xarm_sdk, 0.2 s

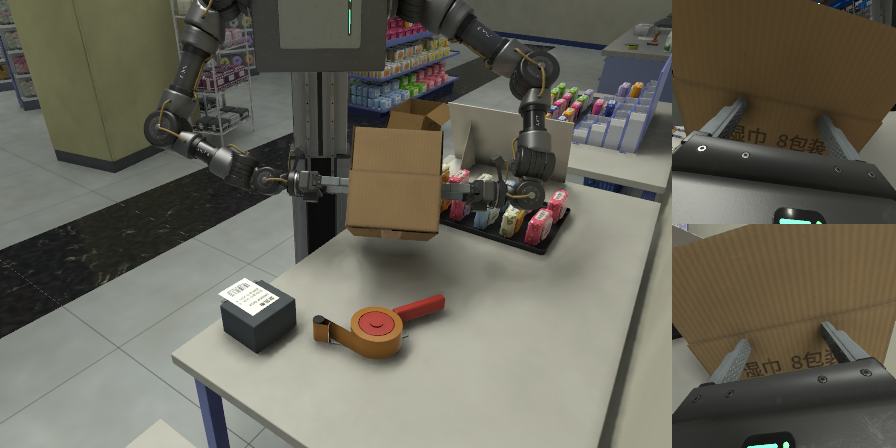R 369 63 984, 18 98 -1, 80 -15 58, 99. L 409 290 984, -18 -98 -1, -80 15 -58, 99. Base. Camera 1457 -27 1494, -87 5 -49, 5 100 0
right.set_servo_cartesian([369.3, 62.7, 984.0, 90.6, -54.7, 169.0])
right.set_gripper_position(763)
left.set_servo_cartesian([408.6, 290.4, 983.6, -90.7, -54.9, 170.4])
left.set_gripper_position(767)
base.move(0.0, 0.0, 0.0)

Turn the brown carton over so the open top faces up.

right.set_servo_cartesian([368.5, 67.0, 979.3, 91.8, -65.0, 167.9])
right.set_gripper_position(761)
left.set_servo_cartesian([407.6, 285.1, 977.9, -92.0, -65.1, 171.5])
left.set_gripper_position(766)
base.move(-0.1, 0.0, 0.0)
